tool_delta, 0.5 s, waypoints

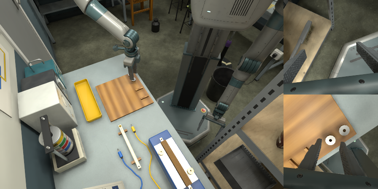R -64 752 675, 0 100 0, 31 0 95, 46. L 486 1208 479, -23 88 -41, -88 -1 47, 128. Base. Camera 1667, -1 82 57, 100 2 0

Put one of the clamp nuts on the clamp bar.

R501498540500500499500 L500500500500500500500 B500500500
